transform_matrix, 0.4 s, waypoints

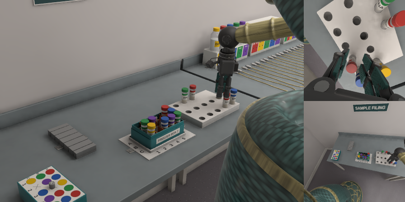R 723 -407 102, 0 1 -100, 85 -53 -1, 38. Base. Camera -213 491 669, 77 -46 -44, -50 -87 3
matrix: 0.529 0.848 -0.005 0.723 0.848 -0.529 0.006 -0.407 0.003 -0.007 -1.000 0.102; gripper: 0.038
base: 0.000 0.000 0.000

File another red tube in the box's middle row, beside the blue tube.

matrix: 0.529 0.848 -0.005 0.722 0.848 -0.529 0.007 -0.407 0.003 -0.008 -1.000 0.101; gripper: 0.021
